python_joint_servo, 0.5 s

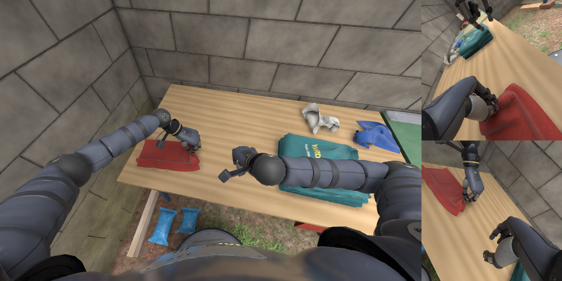R joints 41 49 -77 140 15 -87 75, 372 -126 952, 0 0 -100, 99 14 0, 16, tips 15 25 124, 15 69 125, 7 43 74, -10 40 66, -22 39 59. L joints 53 23 -72 69 92 -63 -69, 521 45 852, 0 1 -100, 18 98 1, 0, tips 15 -38 124, 22 -52 126, 3 -52 126, -13 -47 122, -28 -49 109. Torso joints 796. Base. Head -5 55. Camera 122 -7 1497, 57 -5 -82, -9 -100 0
right.servo_j([0.715, 0.861, -1.344, 2.437, 0.255, -1.514, 1.314])
right.gripper.move(0.016)
right.move_thumb(0.015, 0.025, 0.124)
right.move_index(0.015, 0.069, 0.125)
right.move_middle(0.007, 0.043, 0.074)
right.move_ring(-0.010, 0.040, 0.066)
right.move_little(-0.022, 0.039, 0.059)
left.servo_j([0.924, 0.408, -1.255, 1.204, 1.608, -1.093, -1.199])
left.gripper.move(0.000)
left.move_thumb(0.015, -0.038, 0.124)
left.move_index(0.022, -0.052, 0.126)
left.move_middle(0.003, -0.052, 0.126)
left.move_ring(-0.013, -0.047, 0.122)
left.move_little(-0.028, -0.049, 0.109)
torso.move(0.796)
base.move(0.000, 0.000, 0.000)
head.move(-0.088, 0.960)

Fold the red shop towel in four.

right.servo_j([0.716, 0.860, -1.343, 2.438, 0.256, -1.516, 1.314])
right.move_index(0.015, 0.068, 0.125)
right.move_ring(-0.010, 0.040, 0.065)
right.move_little(-0.022, 0.039, 0.060)
left.servo_j([0.947, 0.427, -1.275, 1.223, 1.638, -1.089, -1.194])
left.move_thumb(0.019, -0.071, 0.108)
left.move_index(0.019, -0.030, 0.116)
left.move_middle(0.005, -0.041, 0.120)
head.move(-0.085, 0.960)
